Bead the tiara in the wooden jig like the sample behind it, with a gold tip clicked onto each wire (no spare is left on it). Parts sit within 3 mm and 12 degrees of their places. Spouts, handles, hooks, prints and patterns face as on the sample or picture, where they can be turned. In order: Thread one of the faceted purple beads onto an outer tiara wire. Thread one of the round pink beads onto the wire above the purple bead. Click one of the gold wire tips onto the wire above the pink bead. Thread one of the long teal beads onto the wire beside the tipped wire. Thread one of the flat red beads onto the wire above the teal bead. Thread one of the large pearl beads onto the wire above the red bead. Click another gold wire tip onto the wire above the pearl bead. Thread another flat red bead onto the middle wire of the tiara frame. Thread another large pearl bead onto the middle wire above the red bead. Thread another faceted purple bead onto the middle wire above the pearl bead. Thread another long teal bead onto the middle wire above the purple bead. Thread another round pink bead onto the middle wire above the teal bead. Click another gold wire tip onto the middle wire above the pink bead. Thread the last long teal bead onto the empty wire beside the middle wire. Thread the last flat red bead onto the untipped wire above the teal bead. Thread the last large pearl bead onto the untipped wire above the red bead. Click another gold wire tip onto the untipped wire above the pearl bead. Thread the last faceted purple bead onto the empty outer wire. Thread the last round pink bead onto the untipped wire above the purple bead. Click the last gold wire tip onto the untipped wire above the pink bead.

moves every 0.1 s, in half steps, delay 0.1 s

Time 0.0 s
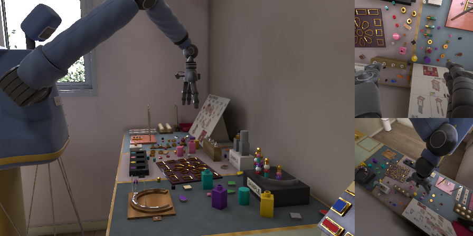C509 R512537602499600500476499597152t500408677i515590678m485590678e463425506

R497498501
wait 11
Re507500504
hold
Re510498503
R496500502e512496503
Re513492501
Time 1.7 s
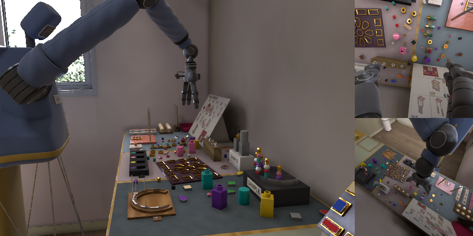C509 R512537603499600500476500597152t500408677i515590678m485590678e464423506

R497500501e513494501
Re513492501
Re515490502
Re515490502
R496500502e517490503
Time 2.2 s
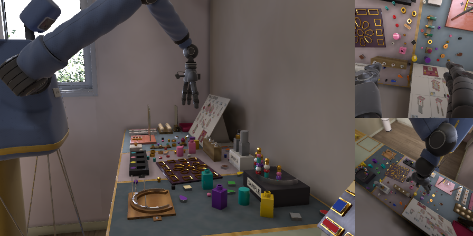C509 R512537603499600500476500597152t500408677i515590678m485590678e467419506

Re517488503
Re517486503
Re517486503
Re517486503
Re517486503
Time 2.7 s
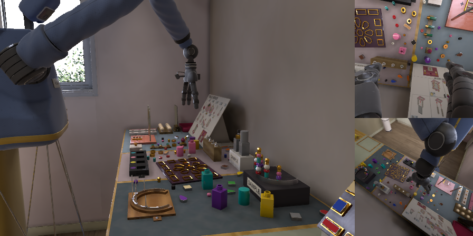C509 R512537603499600500476500597152t500408677i515590678m485590678e470414507

Re517488503
Re516488505
Re516488505
Re516488505
R497498501e516488505
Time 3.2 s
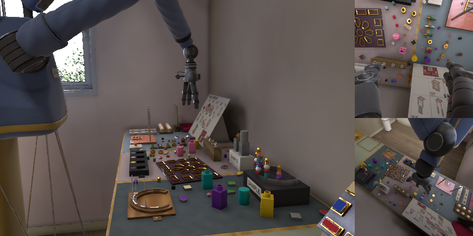C509 R512537603499600500476500597152t500408677i515590678m485590678e474409508

Re515488506
Re515488506
Re515488506
Re515486506
Re514486508
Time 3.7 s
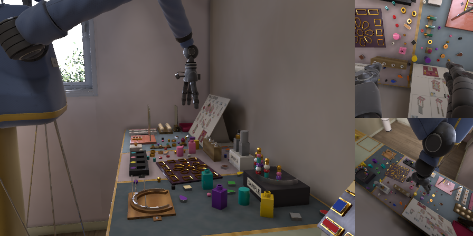C509 R512537603499600500476500597152t500408677i515590678m485590678e477404509

Re514488508
Re512490507
Re510494506
R496496502e509496505
Re507496504
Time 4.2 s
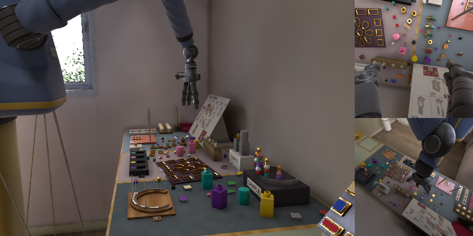C509 R512537603499600500476500597152t500408677i515590678m485590678e480400511

Re507496504
hold
R499496502e505500503
hold
hold
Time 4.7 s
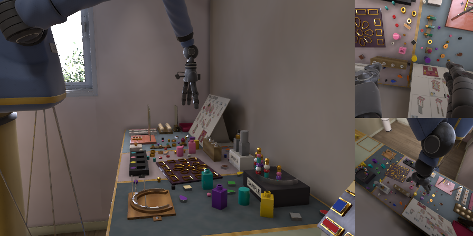C509 R512537603499600500476499597152t500408677i515590678m485590678e481399511

hold
hold
hold
R493508508500494500500t500501500i500499500m500499500
R488520516500488500500t500510500i500490500m500490500
R486532524498480499500t500512500i500488500m500488500
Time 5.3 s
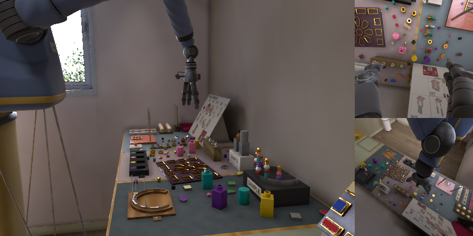C509 R512538603499600501473499596152t500409677i515589678m485589678e481400513

R486536527498472499500t500511499i500489499m500489499
R485538529501466498500t500508499i500490499m500490499
R484538528501464498500t500507500i500489500m500489500e510532527
R485536526500464500500t500506500i500488500m500488500e513544522
R485536526500464500500t500506500i500488500m500488500e511540525
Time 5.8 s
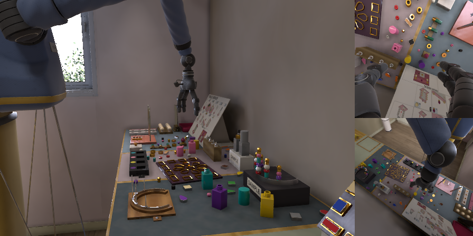C509 R508549610499600500447500585122t500426677i515570678m485570678e483407521

R484540528501464498500t500507500i500488500m500488500
R485538529501464498500t500508500i500488500m500488500
R484538528500464500500t500508500i500488500m500488500e505538531
R484538528500464500500t500509500i500488498m500488498e508548521
R485540526500464500500t500509500i500488493m500488493e506544529
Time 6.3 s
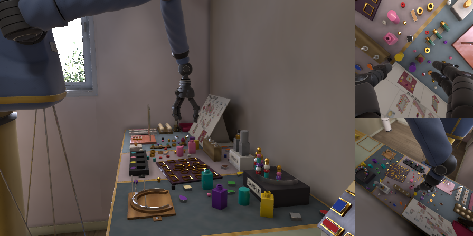C509 R505560617499600500421499562093t500436677i515552678m485552678e484415529

R486538527501464498500t500510500i500488488m500488488e501530538
R484538528501464498500t500510500i500487485m500487485e499526537
R481538528501464498500t500510499i500489489m500489489e502540532
R484538528498464499500t500512491i500490494m500490494e505550524
R486538527498464499500t500512486i500491498m500491498e501546529
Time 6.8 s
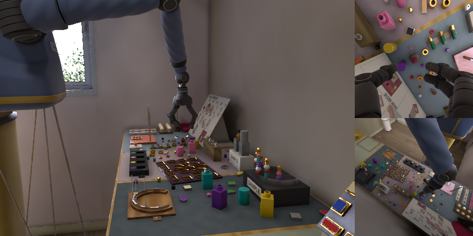C509 R501571624500600500405500532058t500451676i515532661m485532661e484424537

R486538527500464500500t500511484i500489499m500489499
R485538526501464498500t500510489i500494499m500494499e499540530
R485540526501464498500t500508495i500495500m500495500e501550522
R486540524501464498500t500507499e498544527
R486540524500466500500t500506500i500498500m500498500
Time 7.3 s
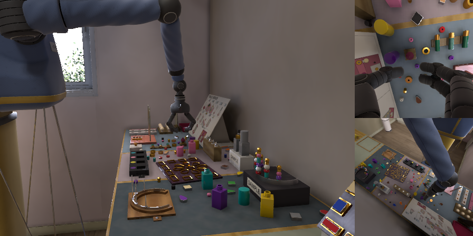C509 R498583631500600500400500498030t500469658i515521660m485521660e484434545

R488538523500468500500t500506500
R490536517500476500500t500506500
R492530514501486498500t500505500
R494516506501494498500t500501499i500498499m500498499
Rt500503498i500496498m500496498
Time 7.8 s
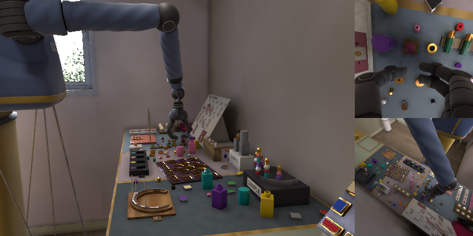C509 R495593636500600500403500476020t500477659i515520660m485520660e482439551

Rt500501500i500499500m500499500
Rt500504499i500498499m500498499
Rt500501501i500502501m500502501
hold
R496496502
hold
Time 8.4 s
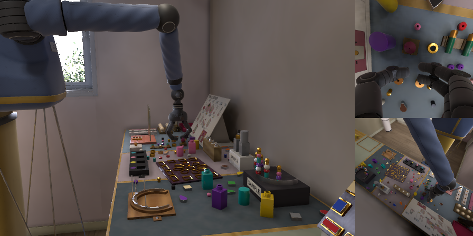C509 R495593636500600500403500475017t500480658i515519660m485519660e482439551

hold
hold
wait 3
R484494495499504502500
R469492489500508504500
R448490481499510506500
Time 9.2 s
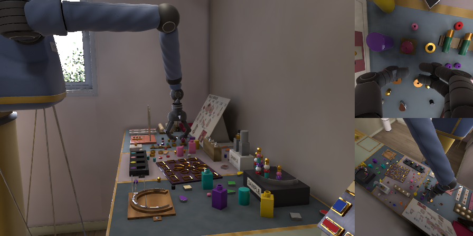C509 R492592634499600500402499478017t500479658i515519660m485519660e483439549

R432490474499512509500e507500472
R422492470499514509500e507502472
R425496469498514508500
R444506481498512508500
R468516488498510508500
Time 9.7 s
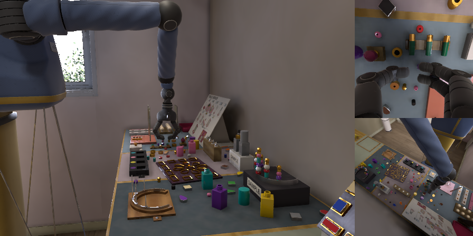C509 R474592627492600499401492490017t500479658i515519660m485519660e485439542

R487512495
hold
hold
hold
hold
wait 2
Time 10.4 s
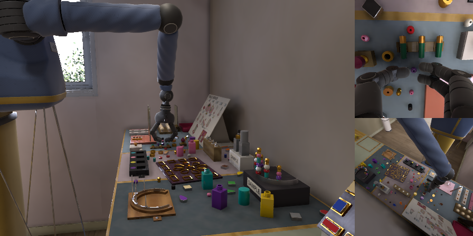C509 R473593626490599499401490492017t500479658i515519660m485519660e485441541

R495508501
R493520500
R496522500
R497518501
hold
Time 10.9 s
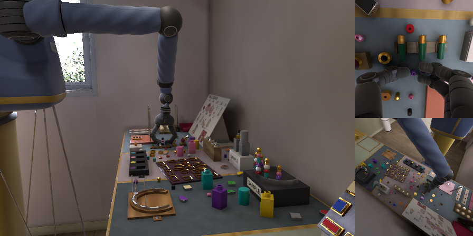C509 R473598626490599499401490492017t500479658i515519660m485519660e485445542

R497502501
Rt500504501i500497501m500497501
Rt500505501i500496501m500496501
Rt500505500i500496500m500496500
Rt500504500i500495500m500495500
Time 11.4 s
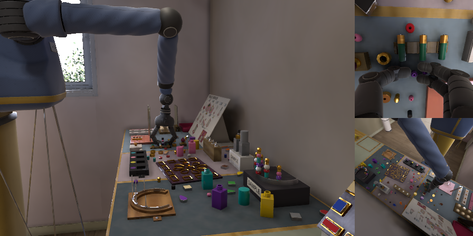C509 R473598626490599499401490492010t500484659i515516660m485516660e485445542

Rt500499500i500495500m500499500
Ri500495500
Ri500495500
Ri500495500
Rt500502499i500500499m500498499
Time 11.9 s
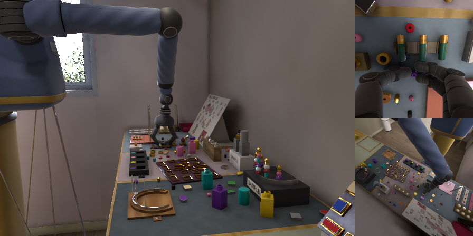C509 R472598626490599499401490492006t500483658i515509660m485515660e485445542

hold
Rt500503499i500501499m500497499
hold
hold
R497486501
